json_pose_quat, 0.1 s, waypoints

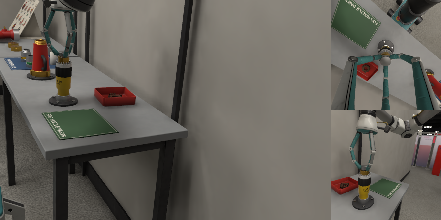R 369 8 943, 0 0 -100, -18 98 0, 29, tips 0 -21 199, 18 10 199, -19 11 199. Base. Camera 131 -1207 1189, 46 83 -33, 89 -45 10
{"arm": {"position": [0.369, 0.008, 0.943], "rotation": [0.002, -0.088, 0.996, 0.001], "gripper": 0.029, "thumb": [0.000, -0.021, 0.199], "index": [0.018, 0.010, 0.199], "middle": [-0.019, 0.011, 0.199]}, "base": [0.000, 0.000, 0.000]}

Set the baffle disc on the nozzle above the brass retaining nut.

{"arm": {"position": [0.370, 0.008, 0.944], "rotation": [0.002, -0.186, 0.983, 0.002], "gripper": 0.034, "thumb": [0.000, -0.024, 0.199], "index": [0.020, 0.012, 0.199], "middle": [-0.022, 0.013, 0.199]}}
